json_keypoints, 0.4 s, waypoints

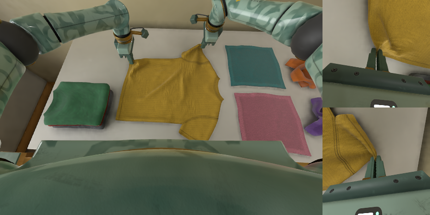R 672 -216 827, 23 -1 -97, 97 -4 23, 3. L 579 149 817, -1 0 -100, -100 4 1, 5. Base. Head 0 69. Camera 146 0 1290, 36 0 -93, 0 -100 0
{"right": {"points": [644.7, -214.7, 944.2, 661.0, -215.6, 824.7, 683.6, -216.5, 830.1]}, "left": {"points": [579.7, 148.8, 936.6, 566.2, 149.8, 816.7, 591.2, 148.7, 816.5]}, "base": [0.0, 0.0, 0.000], "head": [0.002, 1.200]}

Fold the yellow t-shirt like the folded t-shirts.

{"right": {"points": [646.5, -214.2, 939.2, 665.0, -215.0, 820.2, 684.4, -215.9, 824.9]}, "left": {"points": [581.0, 148.6, 933.5, 569.9, 149.3, 813.6, 589.9, 148.5, 813.4]}, "base": [0.2, 0.0, 0.000]}
